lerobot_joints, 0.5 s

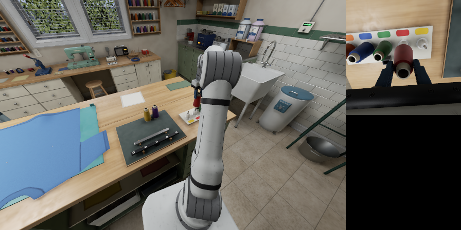R joints 28 27 83 0 70 -38, 570 -271 1089, 0 0 -100, -18 98 0, 39. Torso joints 495. Base. Camera 2 122 1531, 69 -25 -68, -34 -94 0
{"j1.pos": 27.9, "j2.pos": 27.2, "j3.pos": 82.7, "j4.pos": -0.1, "j5.pos": 70.1, "j6.pos": -38.5, "grip.pos": 36, "t1.pos": 494.7, "forward.pos": 0.0, "left.pos": 0.0, "turn_left.pos": 0.0}

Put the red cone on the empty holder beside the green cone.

{"j1.pos": 27.8, "j2.pos": 29.2, "j3.pos": 87.2, "j4.pos": -0.1, "j5.pos": 63.7, "j6.pos": -37.9, "grip.pos": 31, "t1.pos": 494.7, "forward.pos": 0.2, "left.pos": 0.0, "turn_left.pos": 0.0}
